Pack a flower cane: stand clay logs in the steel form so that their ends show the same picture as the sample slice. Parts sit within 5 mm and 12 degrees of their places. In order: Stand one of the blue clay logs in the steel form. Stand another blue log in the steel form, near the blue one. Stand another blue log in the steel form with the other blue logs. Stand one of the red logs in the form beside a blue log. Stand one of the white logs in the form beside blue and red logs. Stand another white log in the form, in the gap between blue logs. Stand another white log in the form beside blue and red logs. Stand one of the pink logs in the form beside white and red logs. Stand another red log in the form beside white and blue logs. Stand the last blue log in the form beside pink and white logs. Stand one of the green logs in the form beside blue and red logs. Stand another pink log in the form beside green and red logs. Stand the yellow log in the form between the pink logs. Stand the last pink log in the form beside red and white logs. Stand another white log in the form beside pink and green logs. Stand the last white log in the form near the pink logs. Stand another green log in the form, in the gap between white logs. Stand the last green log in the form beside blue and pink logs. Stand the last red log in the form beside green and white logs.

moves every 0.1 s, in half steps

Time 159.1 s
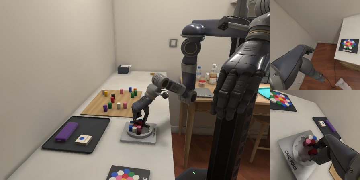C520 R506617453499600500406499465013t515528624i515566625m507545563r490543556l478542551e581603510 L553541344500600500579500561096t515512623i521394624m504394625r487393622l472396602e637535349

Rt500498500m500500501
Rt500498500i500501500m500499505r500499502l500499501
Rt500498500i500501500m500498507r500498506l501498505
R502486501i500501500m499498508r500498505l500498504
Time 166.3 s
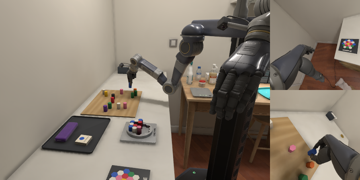C520 R491606589500600501470499596009t515530624i516562625m507544568r491540560l479540554e560596535 L553541344500600500579500561096t515512623i521394624m504394625r487393622l472396602e637535349

R507464423500478500500m500500497r499500497l500500498
R511484404498474499500
R511494397498472499500m500500497r500501498l500501498
R511498397500470500500
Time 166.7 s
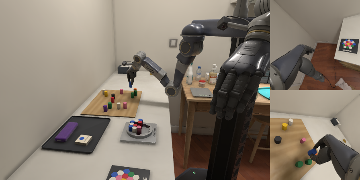C520 R492601569500600501453499588009t515530624i516562625m507544565r490540558l479540552e564599528 L553541344500600500579500561096t515512623i521394624m504394625r487393622l472396602e637535349

R511500397500468500500
R511500397498466499500m500501498r499501499l500501499
R511500397498466499500
R509500398498466499500
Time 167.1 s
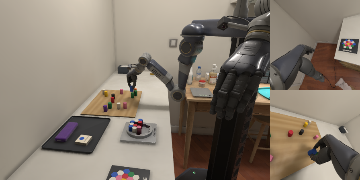C520 R495601546500600501432499574009t515530624i516562625m507545563r490541556l478541551e570602519 L553541344500600500579500561096t515512623i521394624m504394625r487393622l472396602e637535349

R509500398497466501500r500502499
R509500398499466502500
R508500400500464500500
R510500401498464499500
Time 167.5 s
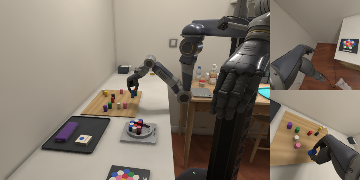C520 R496601523499600501415499553009t515530624i516562625m507545562r490543556l478542551e576603512 L553541344500600500579500561096t515512623i521394624m504394625r487393622l472396602e637535349

R509500403498466499500
R509500403500466500500
R510500401500464500500
R510500401498464499500e491500511
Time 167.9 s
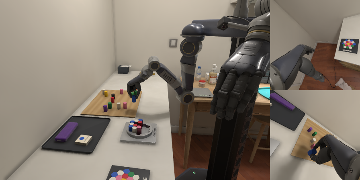C520 R498601501499600501404499529009t515530624i516562625m507545562r490543556l478542551e577603511 L553541344500600500579500561096t515512623i521394624m504394625r487393622l472396602e637535349

R508500400497464501500e477498516
R508500400497466501500e467498517
R509498398498466499500e456494516
R509498398498466499500e445490514
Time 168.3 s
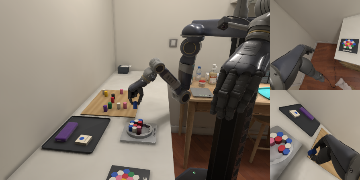C520 R500601478500600501400500502009t515530624i516562625m507545562r490543556l478542551e571603514 L553541344500600500579500561096t515512623i521394624m504394625r487393622l472396602e637535349

R509500398500468500500e437488509
R509500398500470500500e430486501
R509498398497470501500e428482493
R509498403497474501500t502511497i501490497
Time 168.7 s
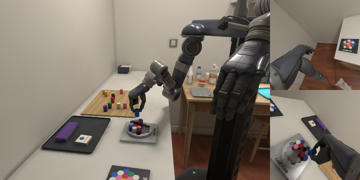C520 R502601455499600501402500479009t515530624i516562625m507545562r490543556l478542551e556599515 L553541344500600500579500561096t515512623i521394624m504394625r487393622l472396602e637535349

R509500410498476499500
R508502426498480499500
R506506444497486501500
R502514468497492501500
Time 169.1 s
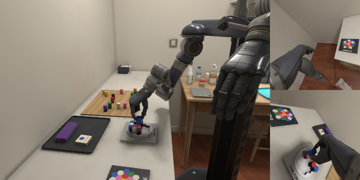C520 R504602438500600501407500464009t516530624i516562625m507545562r490543556l478542551e545596510 L553541344500600500579500561096t515512623i521394624m504394625r487393622l472396602e637535349

R502518487
hold
R501502503
hold
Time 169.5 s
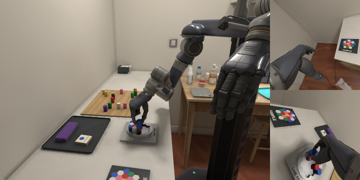C520 R504605436500600500407500463009t516530624i515562625m507545562r490543556l478542551e546596509 L553541344500600500579500561096t515512623i521394624m504394625r487393622l472396602e637535349

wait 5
R501500503
hold
hold
R501498503
hold
hold
hold
hold
R501502503
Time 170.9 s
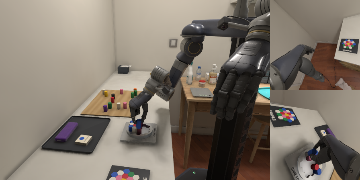C520 R504605436500600500407500463009t516530624i515562625m507545562r490543556l478542551e547596510 L553541344500600500579500561096t515512623i521394624m504394625r487393622l472396602e637535349

R498506503500498500500
R498508503
R499510502
R499510502
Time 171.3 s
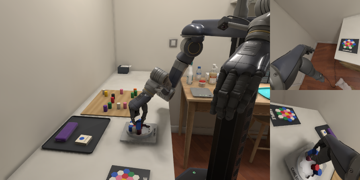C520 R503606436500600500407500462009t516530624i515562625m507545562r490543556l478542551e548597510 L553541344500600500579500561096t515512623i521394624m504394625r487393622l472396602e637535349

R501510503
R501510503
R502510501t500511497
R502510501
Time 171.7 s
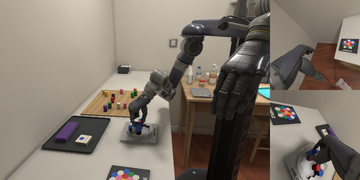C520 R503609436500600500407500462009t516530624i515562625m507545562r490543556l478542551e550598511 L553541344500600500579500561096t515512623i521394624m504394625r487393622l472396602e637535349

R501510503
R501510503
R502510501
R501510503e499500504
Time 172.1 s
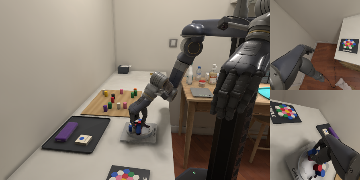C520 R503611436500600500407500462009t515530624i515562625m507545562r490543556l478542551e552599511 L553541344500600500579500561096t515512623i521394624m504394625r487393622l472396602e637535349

R501510503
R501510503
R502510501
R502510501
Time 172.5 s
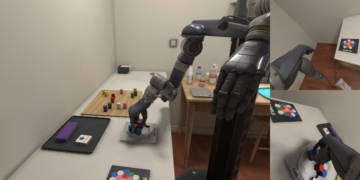C520 R503614437500600500407500462009t515530624i515562625m507545562r490543556l478542551e553599512 L553541344500600500579500561096t515512623i521394624m504394625r487393622l472396602e637535349

R501510503
R501510503
R501508503
R501506503
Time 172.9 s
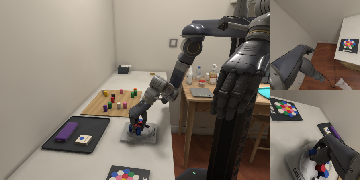C520 R503616437500600500407500462009t515530624i515562625m507545562r490543556l478542551e555600512 L553541344500600500579500561096t515512623i521394624m504394625r487393622l472396602e637535349

hold
hold
R502500501
Rt500505499i500495499
Rt500499500i500501500
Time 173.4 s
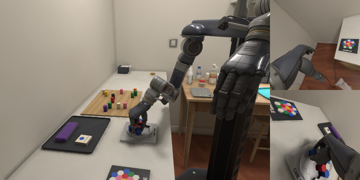C520 R503617437500600500407500462010t515530624i515562626m507545562r490543556l478542551e555600512 L553541344500600500579500561096t515512623i521394624m504394625r487393622l472396602e637535349

Rt500498500i500501500
Rt500497500i500503500
Rt500496500i500504500
Rt500495500i500506500m500499503r500498502l500499502
Rt500497500m500499506r500499504l500499503
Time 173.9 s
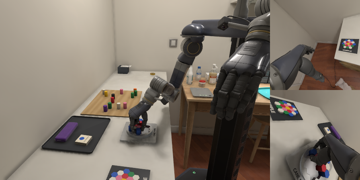C520 R503617437500600500407500462017t515525624i515567626m507545563r490543556l478541551e555600512 L553541344500600500579500561096t515512623i521394624m504394625r487393622l472396602e637535349

Rm500500507r500497505l501498506
Rm500500506r500499506l500500504
Rm499500506l500500502
R501488503m499500502r500500504l500500502
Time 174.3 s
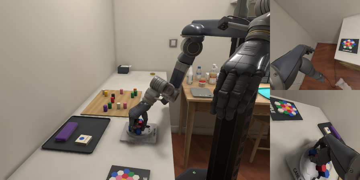C520 R503617437500600500407500462019t515523624i515570626m507544571r490540563l478540556e555600512 L553541344500600500579500561096t515512623i521394624m504394625r487393622l472396602e637535349

R501468503m500500502r500500502
R496452509500502500500m500500502r500500502
R490442522500506500500m500500502l500500502
R477454545500512500500r500500501
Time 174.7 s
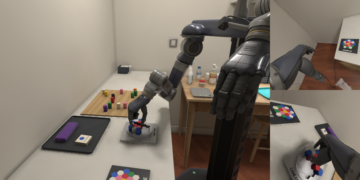C520 R502607439500600500407500464019t515523624i515570626m506544574r490540565l478540558e550598511 L553541344500600500579500561096t515512623i521394624m504394625r487393622l472396602e637535349

R463478571500518500500e503498521
R454494587500522500500l501499501e518504527
R453498593500524500500e523506523
R451498592500526500500e518504519
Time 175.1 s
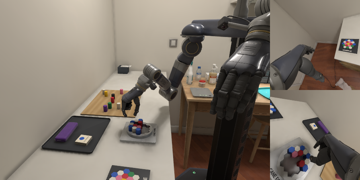C520 R492605456500600500402500479019t515523624i515570626m506544574r490540566l479539560e553598516 L553541344500600500579500561096t515512623i521394624m504394625r487393622l472396602e637535349

R451500592500526500500e512502515
R451500592500528500500e507500514
R451500592502528501500e500498514
R451498592502528501500e495496516
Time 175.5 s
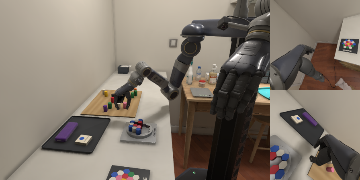C520 R481605476500600500400500500019t515523624i515570626m506544574r490540566l479539560e555599519 L553541344500600500579500561096t515512623i521394624m504394625r487393622l472396602e637535349

R454500592500528500500e490494515
R454498592500528500500e486492517
R452498591502526501500e483488518
R453500589502524501500e482488520
